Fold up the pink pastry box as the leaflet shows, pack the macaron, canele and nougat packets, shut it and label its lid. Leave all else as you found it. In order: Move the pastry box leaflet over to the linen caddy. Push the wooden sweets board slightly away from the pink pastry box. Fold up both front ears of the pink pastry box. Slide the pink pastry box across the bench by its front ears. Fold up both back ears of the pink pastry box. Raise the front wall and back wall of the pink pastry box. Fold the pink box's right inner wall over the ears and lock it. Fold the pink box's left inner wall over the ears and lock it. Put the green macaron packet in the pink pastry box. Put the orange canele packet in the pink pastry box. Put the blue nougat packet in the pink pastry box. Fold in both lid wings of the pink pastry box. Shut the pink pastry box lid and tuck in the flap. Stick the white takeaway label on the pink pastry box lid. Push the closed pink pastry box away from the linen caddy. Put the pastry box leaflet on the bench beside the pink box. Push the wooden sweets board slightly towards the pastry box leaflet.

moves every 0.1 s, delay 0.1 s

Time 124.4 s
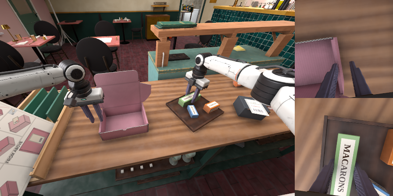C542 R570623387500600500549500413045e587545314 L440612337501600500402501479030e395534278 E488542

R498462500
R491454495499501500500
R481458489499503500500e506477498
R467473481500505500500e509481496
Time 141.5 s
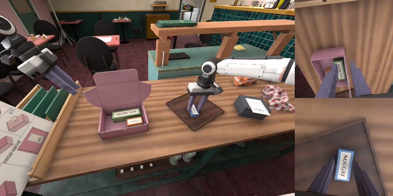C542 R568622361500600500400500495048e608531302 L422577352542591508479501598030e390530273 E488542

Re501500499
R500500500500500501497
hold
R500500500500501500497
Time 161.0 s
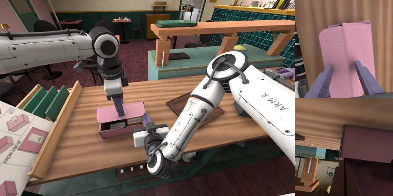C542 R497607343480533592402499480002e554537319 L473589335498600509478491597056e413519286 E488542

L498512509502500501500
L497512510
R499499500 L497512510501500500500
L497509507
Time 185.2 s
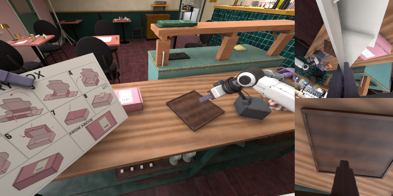C542 R583613374478587545410501455000e628559274 L424544320573562529435550558003e367525229 E488542

R560506507495498498500 L548499523500519499500
R561505507495498497500 L548499523500519500500
R546505505497498498500 L548499523500519500500e536503561
R522503502 L548499523500518500500e543512561
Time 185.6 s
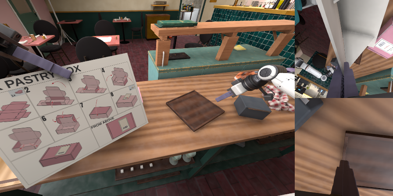C542 R613615377479590537413499452000e627558277 L448544331579562503458550576003e382521261 E488542

L545500522500517499500
L541499521500516499500
L536499518500514499500
L522499511500508499500
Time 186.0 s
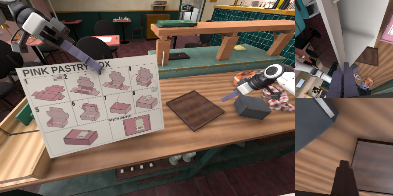C542 R615616377479590537413500451000e627558277 L465544339577562483478550584003e400523279 E488542

L507499504
hold
hold
R499513499 L500514500
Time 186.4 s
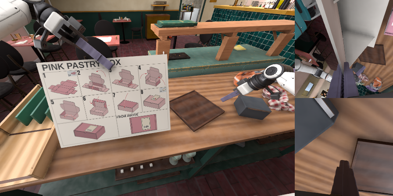C542 R616616377479590537413500451000e627558277 L471544342576561478485550585003e410523285 E488542

R496524498 L500529500
R491524498 L499536500e490516498
R488517498500499500500 L499534500
R486509497 L500531499
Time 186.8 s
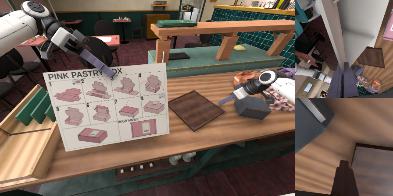C542 R613623377479590537413500451000e627561276 L471555342576561478484550585003e406528284 E488542

R483503498 L500528499
R480501498 L499521499
R480500498 L499514500
R487500498 L500506500
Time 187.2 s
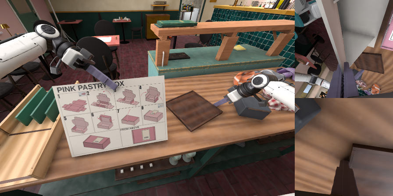C542 R607626376479590537413500451000e626562276 L470567342576561478484550585003e404534284 E488542

hold
hold
L500500499
hold
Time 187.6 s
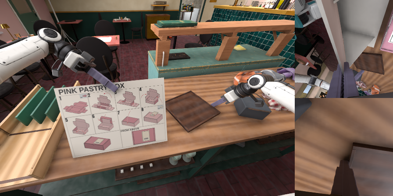C542 R604626375479591537413500451000e626562276 L470569342576561478484550585003e404535284 E488542

hold
R509493505500500500530 L500500500500500501524
R516485509
R513475508
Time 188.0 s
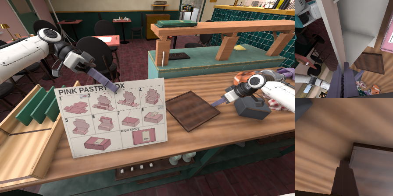C542 R605625376479591537413500450000e626562276 L471569342576561478484550585003e404535284 E488542

R505469503
R502465501
R502465501 L497498500
R502466501 L483486505
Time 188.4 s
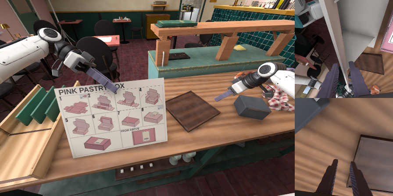C542 R608612378479590537413500450030e626559279 L470569342576561478484550585027e404535284 E488542

R502469500 L469473507
R501481500 L469467496e495481494
Re500497502 L476468481
L481468469
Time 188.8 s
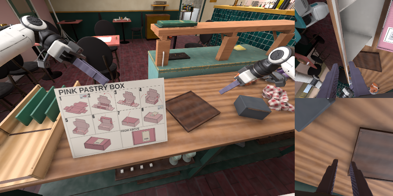C542 R609600378479591537413500451030e626555280 L460559343576561478484550585027e404530283 E488542

R500499500 L486470465
L493481476
L498494492
hold
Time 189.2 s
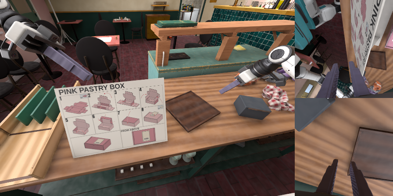C542 R609599379479591537413500451030e626555281 L454547331576562479483549585027e392525274 E488542

hold
hold
hold
hold
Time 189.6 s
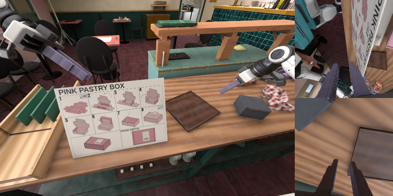C542 R609599379479591537413500451030e626555280 L454547331576562478484550585027e392525274 E488542

hold
hold
hold
hold
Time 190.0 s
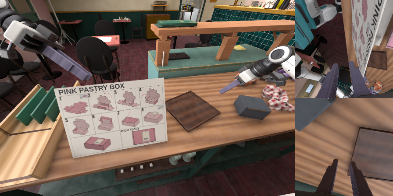C542 R609600379479591537413500451030e626555280 L454547331576562478484550585027e392525274 E488542

hold
hold
hold
hold
